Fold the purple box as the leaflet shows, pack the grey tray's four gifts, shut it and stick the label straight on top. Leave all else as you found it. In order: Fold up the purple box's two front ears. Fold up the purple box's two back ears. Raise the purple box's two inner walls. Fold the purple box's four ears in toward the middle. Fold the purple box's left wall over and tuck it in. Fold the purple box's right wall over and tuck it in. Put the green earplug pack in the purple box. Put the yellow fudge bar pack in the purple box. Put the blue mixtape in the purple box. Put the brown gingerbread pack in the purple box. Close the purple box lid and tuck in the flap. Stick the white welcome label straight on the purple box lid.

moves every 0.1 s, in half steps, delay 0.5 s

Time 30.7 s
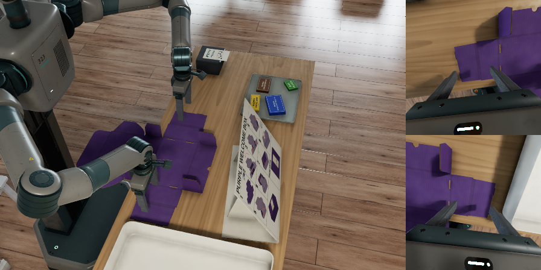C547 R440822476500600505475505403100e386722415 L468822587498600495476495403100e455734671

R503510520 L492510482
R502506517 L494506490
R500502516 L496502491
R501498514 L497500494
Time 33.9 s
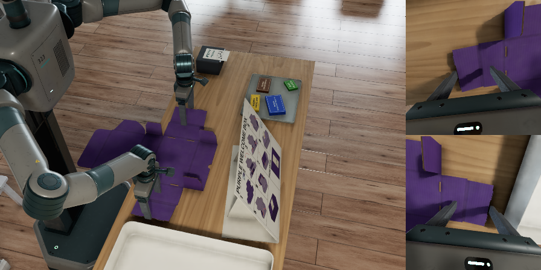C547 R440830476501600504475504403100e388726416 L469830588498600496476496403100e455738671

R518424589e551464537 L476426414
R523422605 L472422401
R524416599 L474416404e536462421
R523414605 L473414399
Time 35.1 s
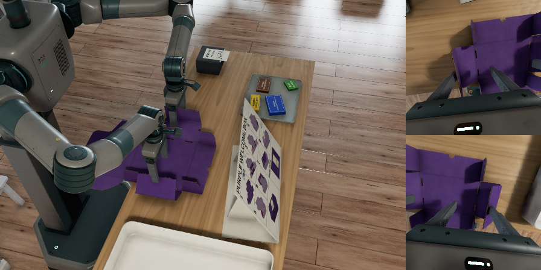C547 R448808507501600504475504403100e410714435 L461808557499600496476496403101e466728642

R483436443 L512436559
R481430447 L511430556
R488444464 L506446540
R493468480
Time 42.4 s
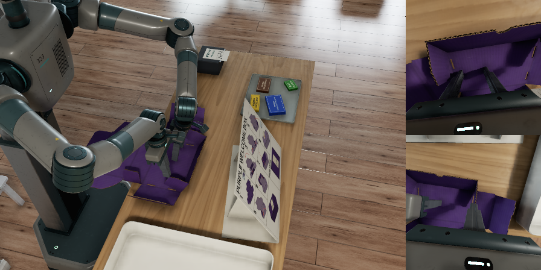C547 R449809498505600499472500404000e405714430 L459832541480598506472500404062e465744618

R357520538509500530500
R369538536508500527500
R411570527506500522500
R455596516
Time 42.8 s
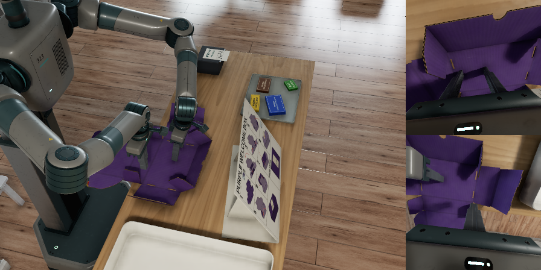C547 R427806504491600503472500404000e403714427 L459832541480598506472500404062e465744618

R497584505
R522552498
R531512494
R529486493e504482502
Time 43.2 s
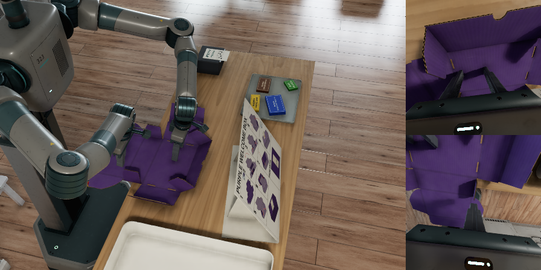C547 R406812510477597507472500404000e403720427 L459832541481598506472500404062e465745618

R533472490
R538466489
R545466488
R551466486
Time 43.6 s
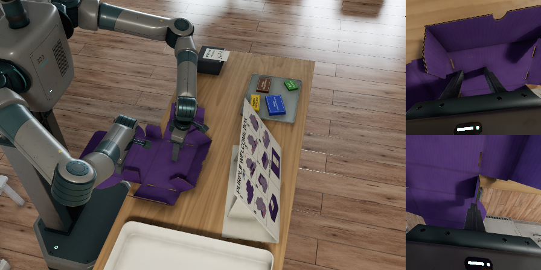C547 R407822511473596508472500404000e404728429 L459832541480598506472500404062e465744618

R558470486
R561476483
R564484482
R567492482
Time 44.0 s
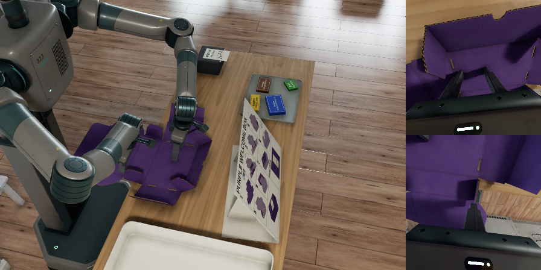C547 R411817509473596508472500404000e404724428 L459832540481598505473500404063e465744618

R567502482
R562512481
R557518483e513504514
R549524485
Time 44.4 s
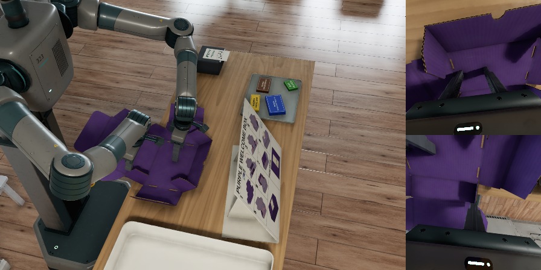C547 R419812507472596508472500404000e404720429 L459832540481598505474500404064e465744618

R536526488
R523524492
R510520494
R502518496
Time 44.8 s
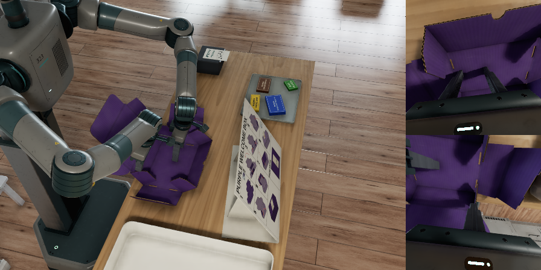C547 R429812504473596508472500404000e406720430 L459832540481598505474500404064e465744618

hold
hold
hold
L505482507498502492460
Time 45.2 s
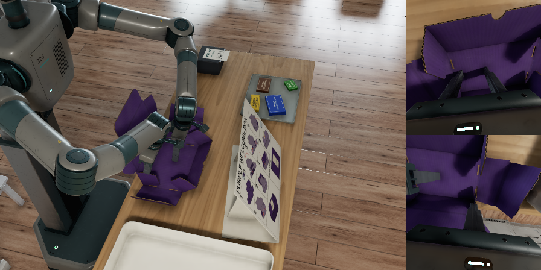C547 R435813503474596508472500404000e407720431 L459832540481598505474500404064e465745618

L515440506494500481460e512452525
L527396508492498473460e516424534
L536368508491498470477e517406536
R489512499499498502500 L553378529494498477500
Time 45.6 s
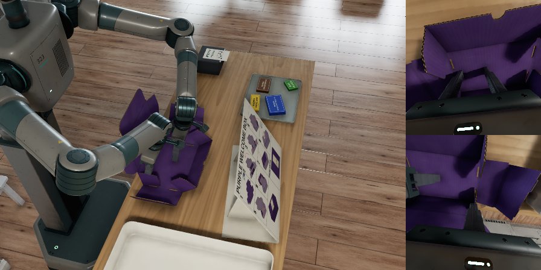C547 R436814502475596508472500404000e407720431 L459832540481598505474500404064e465745618

R496516495501496503500 L568404546497498485500
R502518492 L580444559
R505520491501496503500 L575480559
L547506544
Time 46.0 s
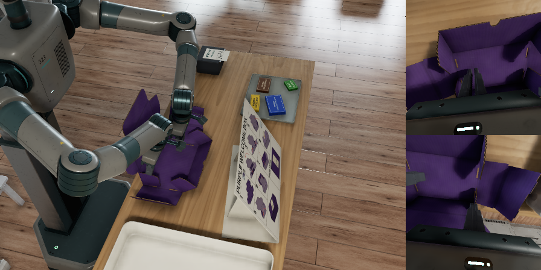C547 R436814502475596508472500404000e407720431 L464820541493600502474500403000e467735623

L515518526
R491510500499498502500 L483518514
R489510499 L462514511
L452518513
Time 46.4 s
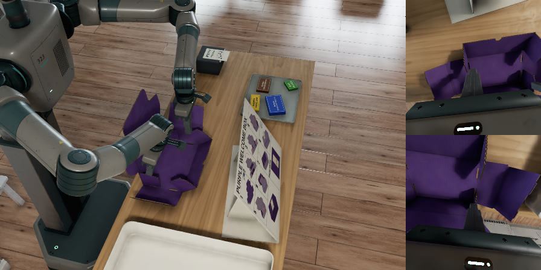C547 R437815501474596508473500404000e407720432 L475809549500600500475500403000e468727632

L449522514500500500500
L451526515
L452530513
L453536511
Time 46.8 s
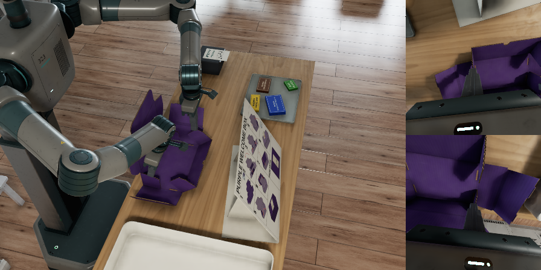C547 R438815501474596507474500403000e408721432 L476810552500600500475500403000e467728636

L458538511
L467538507
L478534502e498518495
L488528498e499514493
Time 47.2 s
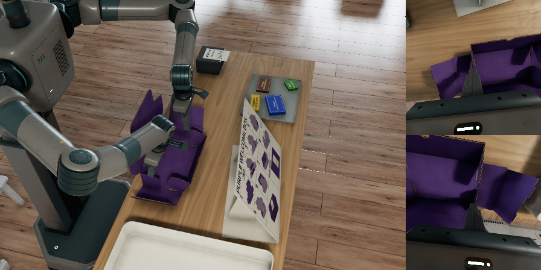C547 R438815501474596507474500403000e408721432 L468813554500600500475500403000e467730638

L492518498e500506491
hold
hold
hold
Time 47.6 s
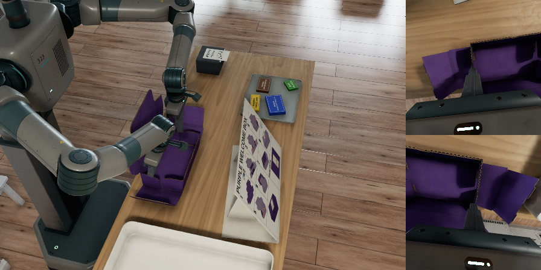C547 R437815501474596507474500403000e408721432 L462817556500600500475500403000e466733639

R498470492496502486500
R501434478492504473500
R501416444491504466500
R500424411492504468500
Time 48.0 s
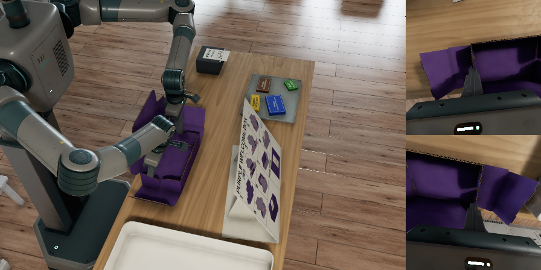C547 R437815501474596507474500403000e408721432 L462817555501600499475500403000e466732638

R496452382494502477500e401462422
R493474366495502484500e397478426
R491496361495500488500e395492430
R491514365496500491500
R491550391498500492500
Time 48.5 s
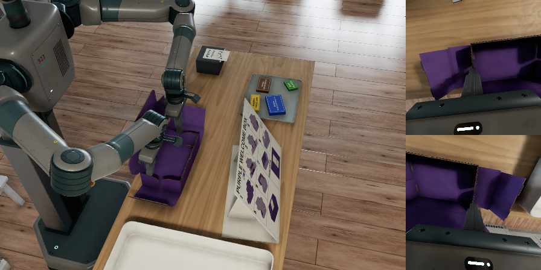C547 R438807496487599504473500404000e399713424 L462817555500600499475499403000e466732638

R492588418
R494616451
R497622476e509556505
R502584501e521538511
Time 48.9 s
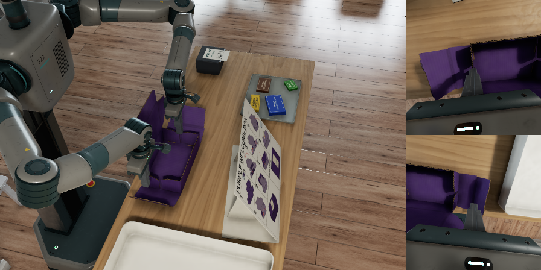C547 R437802475497600501472500404000e382710412 L462817555501600499475499403000e466732638

R505532521501500498500
R509480534513500493500
R510448544528500490500
R514434551541500488500
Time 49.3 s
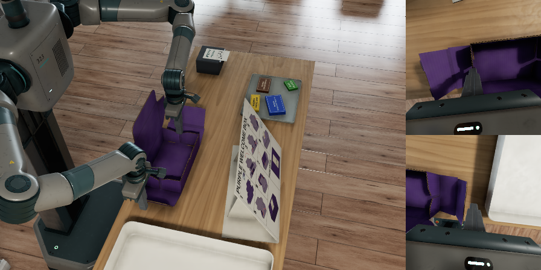C547 R435816461500600501472501404000e377719409 L462817555501600499475499403000e466732638

R514434553543500487500
R512452541533500490500
R507472524519500494500
hold
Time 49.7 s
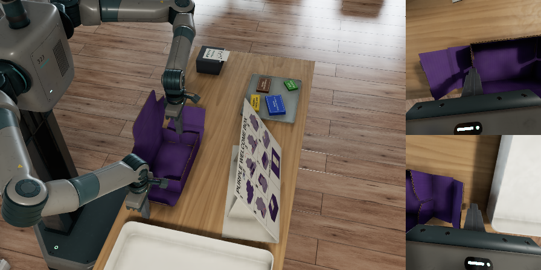C547 R436822464501600504472504404000e376720409 L462817555500600499475499403000e466732638

hold
R500498504
hold
hold
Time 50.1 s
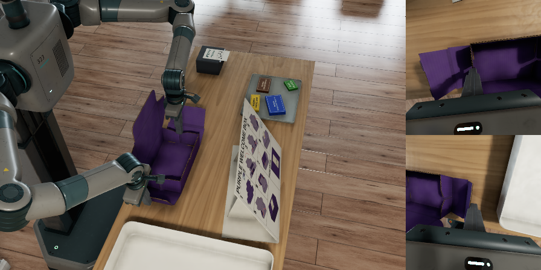C547 R438813471507597524473525407000e369720406 L462817555500600499475499403000e466732638

hold
R496500503
hold
hold
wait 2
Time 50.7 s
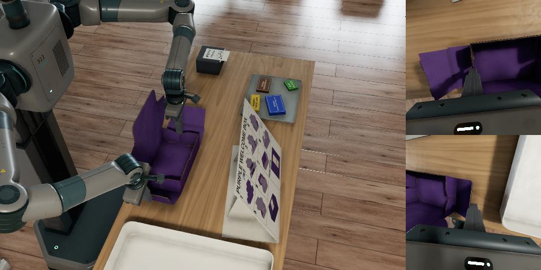C547 R439812472508596527473528408000e369720406 L462817555500600499475499403000e466732638

R498502499512496507540
R499504502527492512540
R508498523539488516540
R516490550542488518524
R519486565539488516500
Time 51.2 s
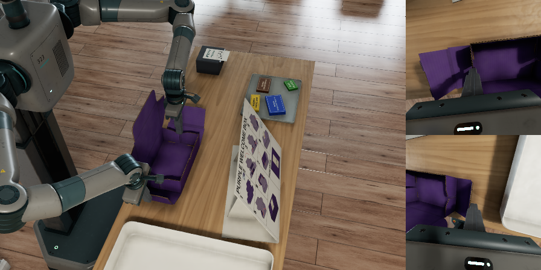C547 R438812472508596526473528408000e368720406 L462817555500600499475499403000e466732638

R518488564532490513500
R514492558527492508500e537528520
R515496556526492507500e540526522
R518500569530488507500
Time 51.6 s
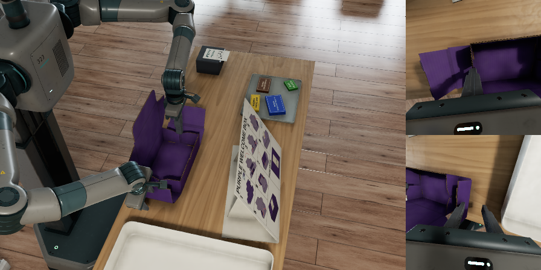C547 R439812473500592540475539411064e370724406 L462817555500600499475499403000e466732638

R523502583535484512500
R524508586532480517500
R523512580524478522500
R517518566514478524500
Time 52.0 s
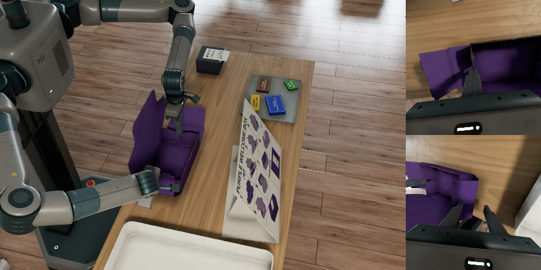C547 R441811483491582556477553418064e376728410 L462817555500600499475499403000e466732638

R512520550504482522500
R508522536485488519500
R504522522469494515500
R502522517458498514500
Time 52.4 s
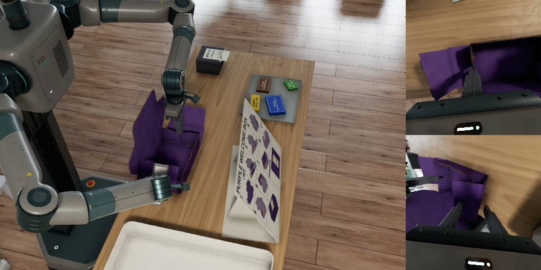C547 R445811494479570568479565427064e388736417 L462817555501600499475500403000e467733638

R502524517454500514500
R501528514452500513500
R501532510450500512500
R501534503450500512500
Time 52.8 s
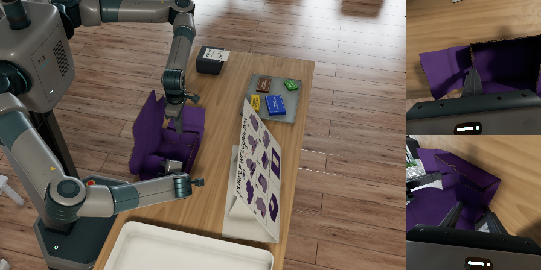C547 R447815502464566566478563425065e399738427 L462817555500600499475500403000e467732638

R497532496453502511500
R496530486453500511497
R496526478456500510500e544480558
R505532471466500509500e539494555 L494518503
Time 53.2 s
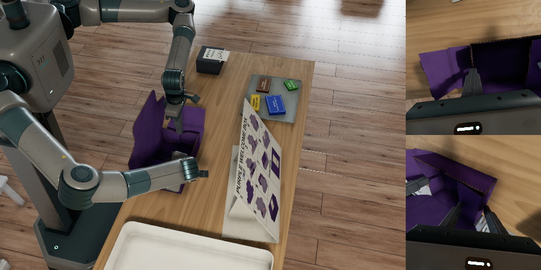C547 R448818503458577548475540412065e409732434 L462817555501600499475500403000e467733638

R511536467477500506500
R512528473485500503500
hold
R502506492496500500503
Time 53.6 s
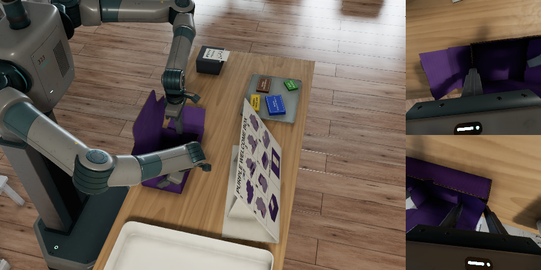C547 R447823503452584527473514405062e417729443 L462817555501600499475499403000e467732639

hold
hold
hold
hold
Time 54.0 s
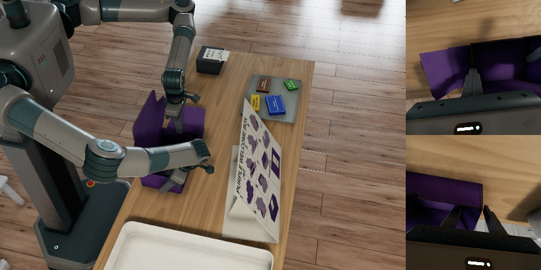C547 R449828498449585516472501404062e420730449 L462817555501600499475499403000e466732638

hold
R500498500500500500460
R500498500500500500460
R500498500500500500460
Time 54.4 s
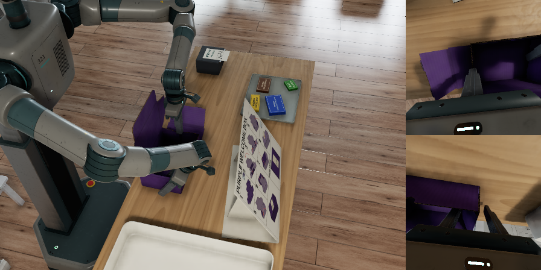C547 R449829498449585515472500404065e420730449 L462817555501600499475499403000e466732638

R498500495500500500469
R500498500
hold
hold
hold
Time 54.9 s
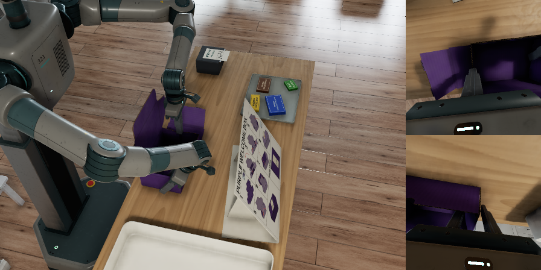C547 R449829498449585515472500404029e420730449 L462818555501600499475499403000e466732638

hold
R501496510504500497506 L494472494502504501500
L492434482
L479418443500506500500
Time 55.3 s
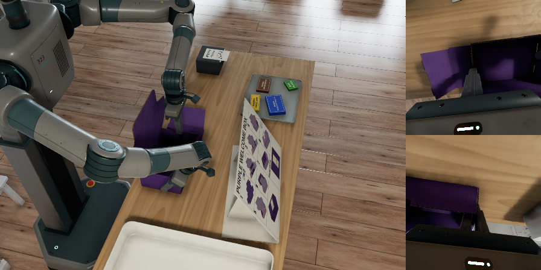C547 R449829496449585513472498404009e420730449 L462818555500600499475500403000e467732638

R496496503 L462430407
L445462379
L441482366
L438492362e495502354
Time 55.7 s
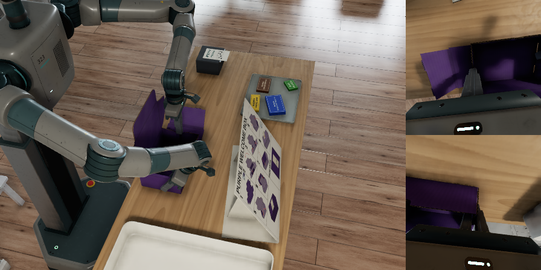C547 R449829497449585513473499404009e420730449 L462817555500600500474500403000e467731637

L438496362
L438498362
L440504363
L449524372
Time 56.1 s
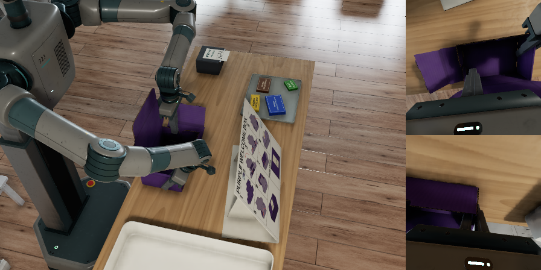C547 R449829498449585514473500404009e420729449 L456806540500600500472500404000e468727621

L459544387
L473554424
L487554461
L497544489
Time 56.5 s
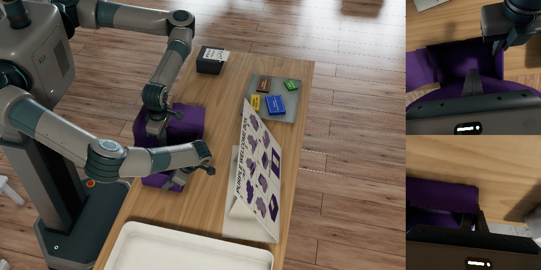C547 R449829498449585514473500404009e420729449 L447806518500600501472501404000e465728596

R500490509501502503500 L498540499
L497540501
R498488508499502502506 L496538500
hold
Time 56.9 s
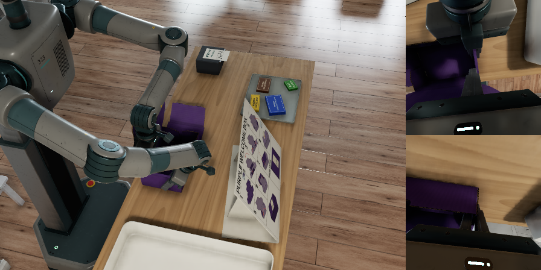C547 R449829497450585514473500404009e420729448 L440812501500600501473501404000e460733582

R500490509
hold
hold
hold
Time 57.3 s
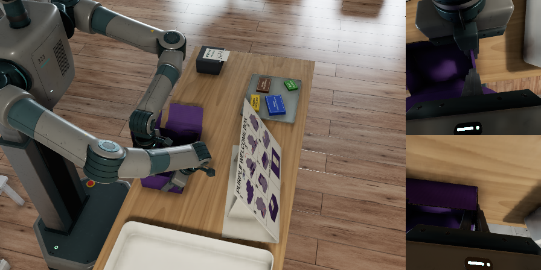C547 R449830497449585514473500404010e420730448 L440813500501600500473501404000e459734581

L497542501
L497546501
hold
hold
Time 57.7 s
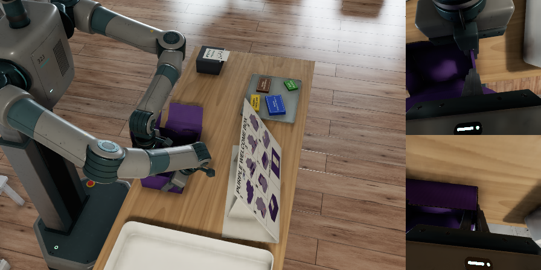C547 R449830497449585515472500404010e420730448 L440813500501600500473501404000e459734581

R500490509500500500507
hold
hold
hold
